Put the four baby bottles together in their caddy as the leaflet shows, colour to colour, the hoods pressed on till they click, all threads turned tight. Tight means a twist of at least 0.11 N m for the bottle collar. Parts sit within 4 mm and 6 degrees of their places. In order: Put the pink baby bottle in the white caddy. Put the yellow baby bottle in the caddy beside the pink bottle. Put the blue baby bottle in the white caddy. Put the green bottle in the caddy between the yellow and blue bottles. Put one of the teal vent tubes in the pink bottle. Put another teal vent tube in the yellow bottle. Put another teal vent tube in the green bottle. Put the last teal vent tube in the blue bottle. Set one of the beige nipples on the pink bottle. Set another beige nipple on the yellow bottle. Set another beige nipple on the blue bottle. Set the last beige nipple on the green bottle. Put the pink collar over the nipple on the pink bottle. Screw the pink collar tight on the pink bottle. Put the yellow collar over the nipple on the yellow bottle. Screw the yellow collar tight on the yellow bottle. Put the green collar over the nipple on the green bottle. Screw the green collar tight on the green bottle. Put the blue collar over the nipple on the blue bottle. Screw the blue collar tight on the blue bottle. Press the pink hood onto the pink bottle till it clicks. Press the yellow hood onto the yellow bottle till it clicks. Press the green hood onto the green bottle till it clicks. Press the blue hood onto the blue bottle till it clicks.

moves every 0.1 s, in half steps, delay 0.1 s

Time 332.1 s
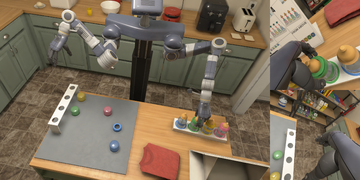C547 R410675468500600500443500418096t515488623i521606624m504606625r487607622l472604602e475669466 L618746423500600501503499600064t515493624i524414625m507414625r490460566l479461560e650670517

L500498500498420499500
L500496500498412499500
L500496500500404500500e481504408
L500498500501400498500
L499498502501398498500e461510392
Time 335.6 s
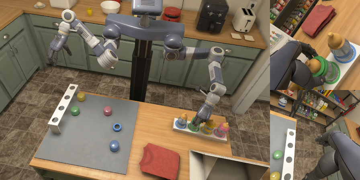C547 R410675468500600500443500418096t515488623i521606624m504606625r487607622l472604602e475669466 L618746422500600499568500573050t518486624i524420625m506421625r490458556l478458551e652690514

L498528505502550501500
L498530505503568499500
L498528505503592499500e478520413
L498528505503604499500e469510400
L500526504503604499500e460504399
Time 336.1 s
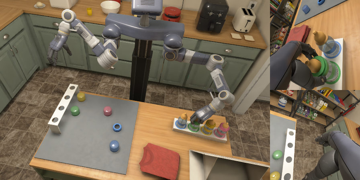C547 R410675469500600500443500418096t515488623i521606624m504606625r487607622l472604602e475669466 L618747422500600499597501526050t520486624i523421625m506422624r490458556l478458551e649694501

L499526506503592499500e460500414
L499526506501576498500e464496433
L502524505501544498500e477502459
L502524505503516499500
hold
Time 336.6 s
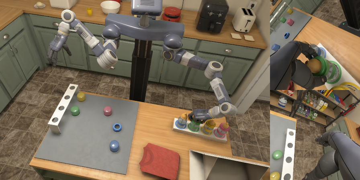C547 R409675469500600500443500418096t515488623i521606624m504606625r487607622l472604602e475669466 L617747422499600499590500455050t521486624i523421625m506423624r490458556l478458551e641692482

hold
L502514505t498460488i499520496m500516496r500499500
L502502505t498470493i499514498m500511498
L503498503t499490499i500505500m500504500
L501496503500500500500t501501500i500499500m500500499r500501500
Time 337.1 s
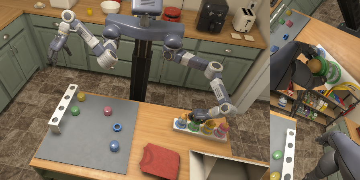C547 R410675468500600500443500418096t515488623i521606624m504606625r487607622l472604602e475669466 L617746422500600500589500454050t520486624i524421625m505422624r490457556l478458551e640691482

L500496504498498499500t501502500i500498500m500499500
Lt501502500i500497500m500498500
L498496504t501503500i500496500m500497500
Lt497507500i500494500m500492500r500500503l500501501
Lt496504500i500497500m501494501r500501504l501502505
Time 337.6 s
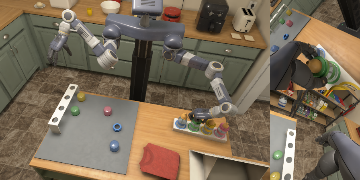C547 R410675468500600500443500418096t515488623i521606624m504606625r487607622l472604602e475669466 L618746423500600500589500455057t521490624i524417625m505419624r490458556l478458551e641691482

Lt495501500m501497501r500501507l500501504
L499496502t497501500i500498500m501497501l500501502
L499478502t498501500m500498500r500501504l500500502
L498458504r500500502
L498442504r500500502e497468497
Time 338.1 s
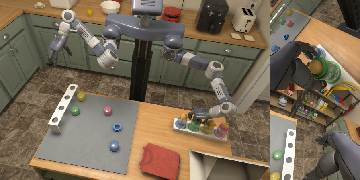C547 R410675468500600500443500418096t515488623i521606624m504606625r487607622l472604602e475669466 L618744422500600500589500455068t516495624i524412625m506412625r490460564l478460556e641690482

L492434503500496500500l500500502
L468444503500490500500
L442462502500486500500
L412476500500478500500l501500501e502492505
L388486500500470500500e501492503
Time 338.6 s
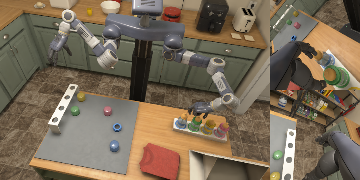C547 R410675468500600500443500418096t515488623i521606624m504606625r487607622l472604602e475669466 L611730422500600500592500461069t515495624i524412625m506412625r490460566l478460558e641684483

L378492502500466500500e500496500
L375494500499464502500l500501501e496498494
L375496500499464502500e490494484
L375500500499462502500e487490481
L375500500499460502500e479476473
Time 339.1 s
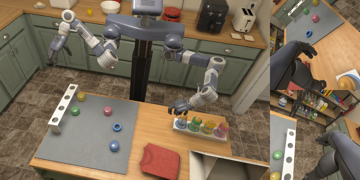C547 R410675468500600500443500418096t515488623i521606624m504606625r487607622l472604602e475669466 L576727421501600501600499494069t515495624i524412625m506412625r490460566l479461560e640681481

L375500500497460501500e470468464
L375500500497460501500e464480457
L375498500499458502500e454496446
L376498498499458502500e444500439
L376500498497458501500e432488438
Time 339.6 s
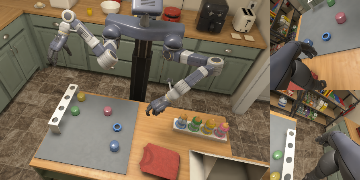C547 R410675468500600500443500418096t515488623i521606624m504606625r487607622l472604602e475669466 L545727421501600501596499529069t515495624i524412625m506412625r490460566l479461560e632676472

L377502499497460501500
L382504499497462501500
L391514499497464501500
L400526498497468501500e396472459
L415540499497470501500
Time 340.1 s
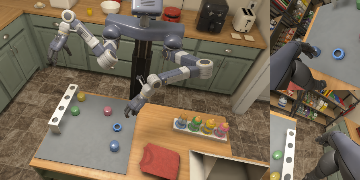C547 R410675468500600500443500418096t515488623i521606624m504606625r487607622l472604602e475669466 L512729420500600501579499561069t515495624i524412625m506412625r490460566l479461560e609668457

L428554498497472501500
L444570498498472499500
L456582500498474499500e424534479
L471588500497476501500e439542483
L484586501497478501500e451552487
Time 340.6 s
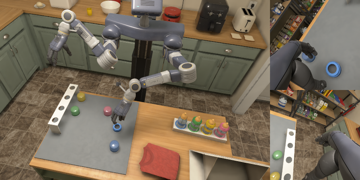C547 R409675468500600500443500418096t515488623i521606624m504606625r487607622l472604602e475669466 L493746420500600501560499580069t515495624i524412625m506412625r490460566l479461560e585671449

L493568501498484499500e467542491
L499544502498492499500
L502520501
hold
hold
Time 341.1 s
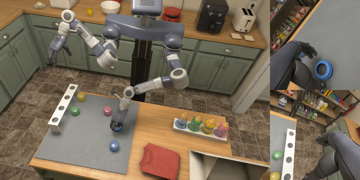C547 R409675468500600500443500418096t515488623i521606624m504606625r487607622l472604602e475669466 L491762419500600500550500587069t515495624i524412625m506412625r490460566l479461560e578680447

hold
hold
hold
L504498502
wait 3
L502522501500498500500
L502542501t500496500i500505500m500504500
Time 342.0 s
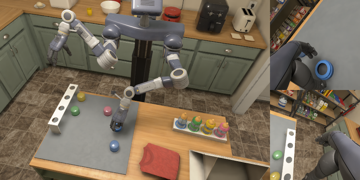C547 R409675468500600500443500418096t515488623i521606624m504606625r487607622l472604602e475669466 L491761419500600500550500587069t515495624i524412625m506412625r490460566l479461560e578680447

L502542501t500495500m500505500e492524499
L502532501i500505500m500505500
L501518503t499496500i500505500m500505500
L501504503t499496500i500505500m500505500
Lt500496500i500505500m500505500
